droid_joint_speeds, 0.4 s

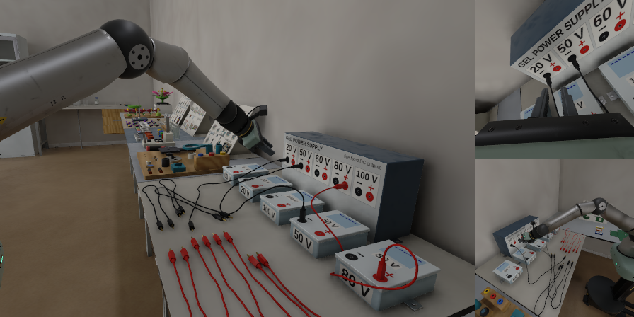R joints -8 57 20 63 -80 27 -65, 855 205 167, 80 -2 -59, -38 -79 -49, 22. Torso joints 501. Base. Camera 236 -508 375, 55 80 -25, 83 -56 3

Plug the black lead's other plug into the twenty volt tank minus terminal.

[-0.19, -0.30, -0.06, 0.33, 0.29, 0.73, 0.34, 0.80, 0.000, 0.000, 0.000, 0.000]
